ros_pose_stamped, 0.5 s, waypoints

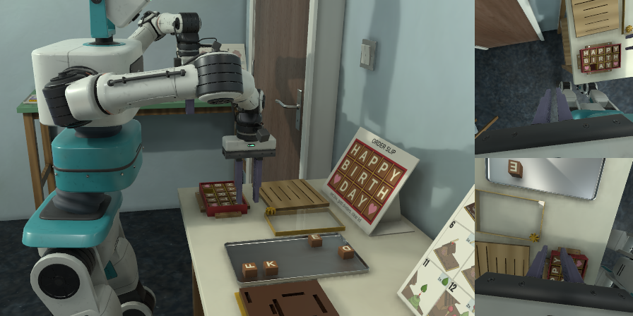R 422 -50 55, 0 0 -100, -99 -17 0, 33. L 260 260 218, 0 0 -100, 16 -99 0, 14. Base. Camera 335 -1200 562, 5 94 -33, 100 -5 2
right_pose: {position: {x: 0.4220, y: -0.0503, z: 0.0551}, orientation: {x: 0.765, y: -0.644, z: -0.003, w: 0.000}}
right_gripper: {position: 0.0333}
left_pose: {position: {x: 0.2598, y: 0.2596, z: 0.2180}, orientation: {x: -0.997, y: -0.080, z: -0.001, w: 0.000}}
left_gripper: {position: 0.0135}
base: {forward: 0.0000, left: 0.0000, turn_left: 0.000}

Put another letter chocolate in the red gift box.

right_pose: {position: {x: 0.5650, y: -0.1960, z: 0.0547}, orientation: {x: 0.780, y: -0.625, z: 0.001, w: 0.000}}
left_pose: {position: {x: 0.2599, y: 0.2599, z: 0.2180}, orientation: {x: -0.997, y: -0.080, z: -0.002, w: 0.000}}
base: {forward: 0.0001, left: 0.0000, turn_left: 0.000}
